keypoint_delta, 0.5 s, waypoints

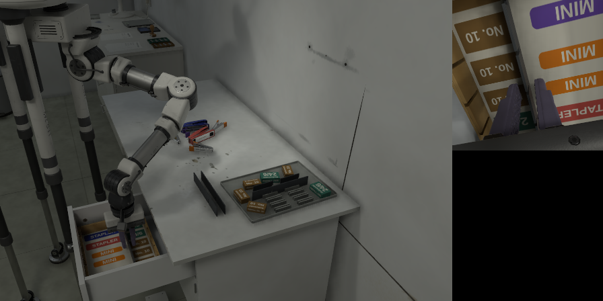R -306 904 983, 1 100 0, -92 0 -39, 18. Base. Camera 942, 0 50 86, 100 0 0

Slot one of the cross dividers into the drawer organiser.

R512369500500500500500500500 B500500500
